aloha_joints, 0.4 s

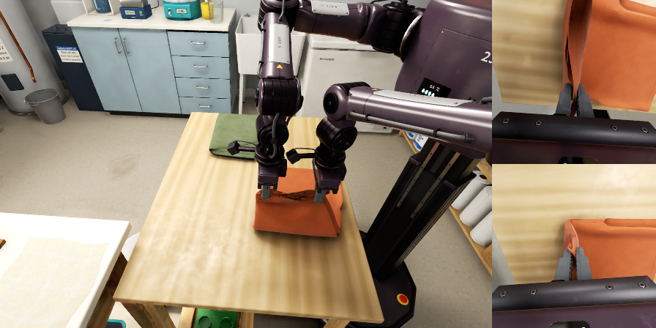R joints 98 35 -112 98 -72 4 6, 489 -152 966, 0 0 -100, -56 -83 0, 6. L joints 98 -2 -108 96 -71 6 154, 373 -72 966, -1 0 -100, -56 -83 0, 7. Torso joints 808. Base. Camera 773 231 1505, -37 -64 -68, -87 49 1
[1.704, -0.037, -1.889, 1.679, -1.244, 0.098, 2.691, 0.07, 1.719, 0.603, -1.958, 1.706, -1.251, 0.070, 0.111, 0.06, 0.808, 0.000, 0.000, 0.000]

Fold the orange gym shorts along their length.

[1.703, -0.036, -1.892, 1.674, -1.243, 0.100, 2.686, 0.05, 1.717, 0.599, -1.958, 1.698, -1.249, 0.072, 0.108, 0.05, 0.808, -0.063, -0.090, -0.005]
